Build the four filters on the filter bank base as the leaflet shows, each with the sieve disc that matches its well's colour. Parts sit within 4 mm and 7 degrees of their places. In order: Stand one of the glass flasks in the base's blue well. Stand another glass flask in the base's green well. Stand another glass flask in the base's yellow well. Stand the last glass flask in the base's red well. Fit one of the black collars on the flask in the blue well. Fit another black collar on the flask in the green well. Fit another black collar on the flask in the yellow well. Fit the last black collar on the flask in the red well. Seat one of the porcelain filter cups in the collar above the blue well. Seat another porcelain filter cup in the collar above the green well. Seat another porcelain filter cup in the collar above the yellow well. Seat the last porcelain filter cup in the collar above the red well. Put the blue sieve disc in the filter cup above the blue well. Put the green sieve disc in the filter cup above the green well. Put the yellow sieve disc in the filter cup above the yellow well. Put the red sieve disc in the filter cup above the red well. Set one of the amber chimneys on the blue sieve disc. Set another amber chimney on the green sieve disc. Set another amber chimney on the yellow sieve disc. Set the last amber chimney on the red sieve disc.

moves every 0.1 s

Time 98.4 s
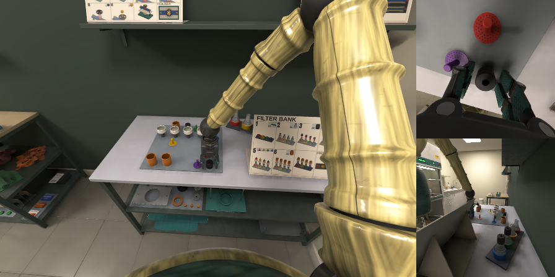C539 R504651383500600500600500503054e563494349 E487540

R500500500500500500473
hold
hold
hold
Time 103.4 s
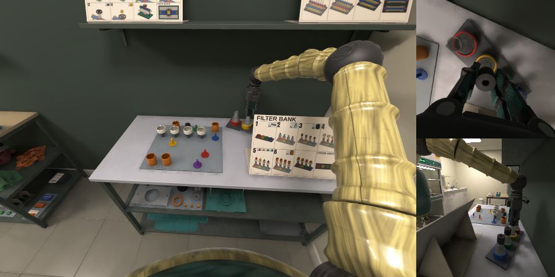C539 R569626471500600500600500503034e598527361 E487540

R499505500
R499505499e503504500
R500505499
R500505500
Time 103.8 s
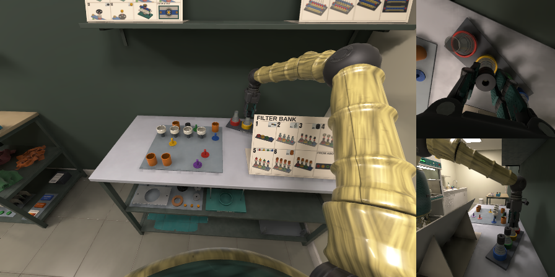C539 R569628471500600500600500503034e598529362 E487540

R500505500
R499505499
R499503499
R500499499
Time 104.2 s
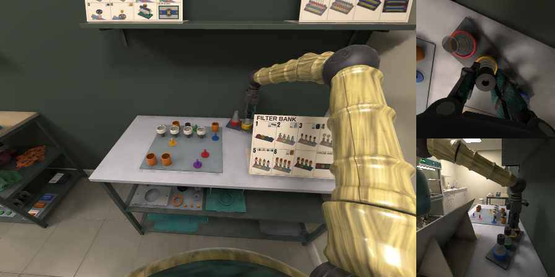C539 R569630471500600500600500503034e598530362 E487540

hold
hold
hold
R499499500
hold
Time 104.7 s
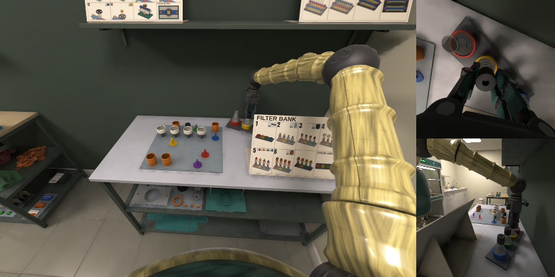C539 R569629471500600500600500503034e598530362 E487540

R499499500500500500520
hold
R499497499
R499491499
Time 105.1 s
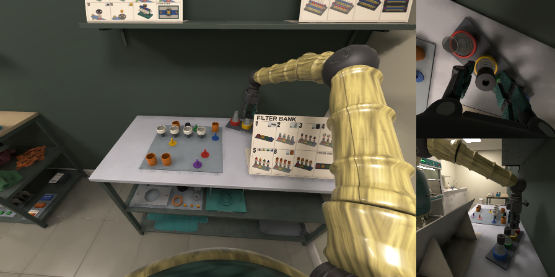C539 R569629471500600500600500503054e598529362 E487540

R499484499
R497476500501501500500
R492472500501503500500
R477476499500508500500
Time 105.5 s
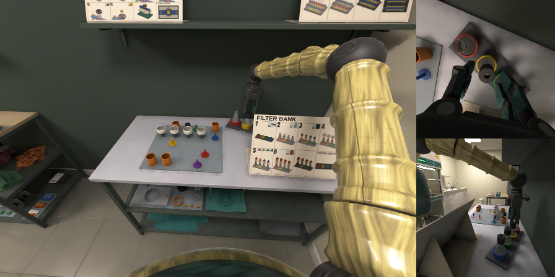C539 R568620471500600501600500501054e597525360 E487540

R462485499499513500500e477490503
R452494500500516499500e471494507
R449501499500516499500
R448506498500517500500
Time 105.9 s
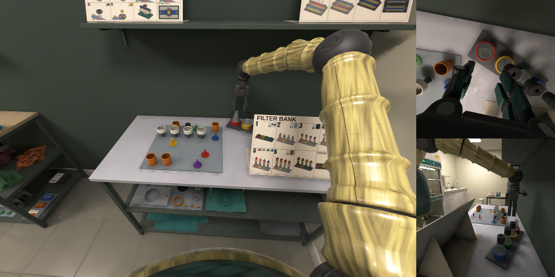C539 R549617471500600500598500479054e585521362 E487540

R449509499500517501500
R448511499500517501500
R449512499500517500500e464505508
R449511499500517500500e464507507
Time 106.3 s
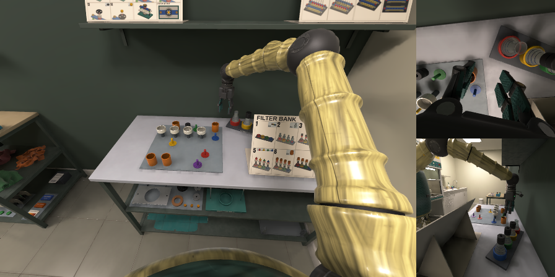C539 R527622470500600500589500454054e569522366 E487540

R448511499500517500500e463508506
R449511499501516500500
R448512499501516500500
R449511499500517500500
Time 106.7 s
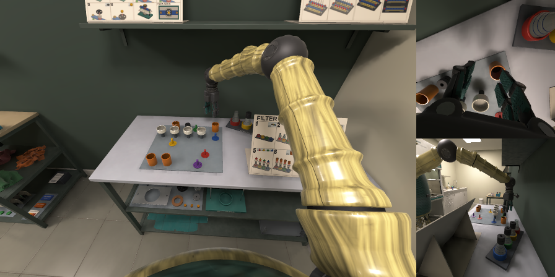C539 R505627470500600500575500434054e552526368 E487540

R448511499500517501500
R448511499501517501500
R450512499501517500500e463519501
R454512499500515500500
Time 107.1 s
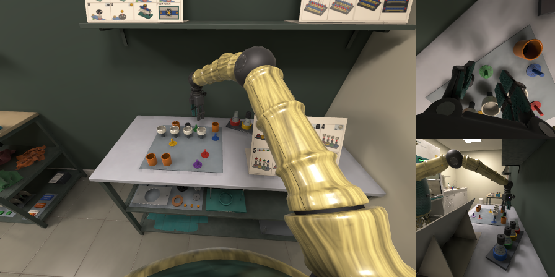C539 R483632470500600500555500417054e535533369 E487540

R459513499500512500500
R467512500501507500500
R476512499
R486510499
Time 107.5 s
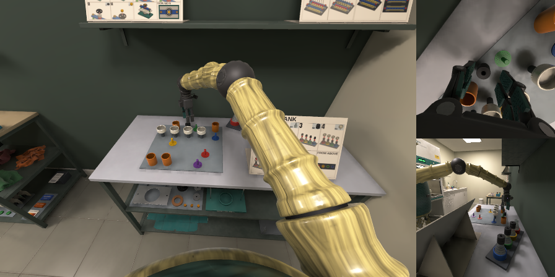C539 R469637470501600500545500411054e523541369 E487540

R493508500500500501500
R498503501
hold
R500500499
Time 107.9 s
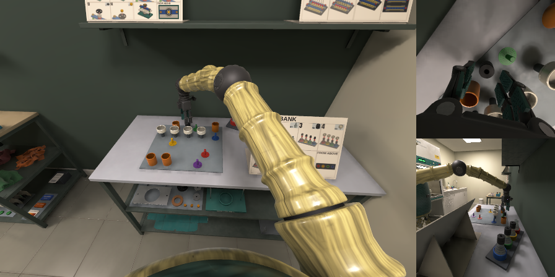C539 R466639470500600500545500411054e522543370 E487540

hold
hold
hold
R501500500
hold
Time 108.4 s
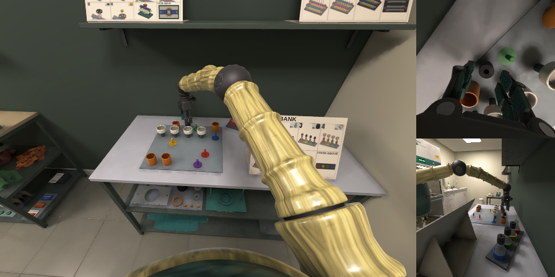C539 R467639469500600500545500411054e522543370 E487540

hold
hold
R502509500
R503518500
R503524500
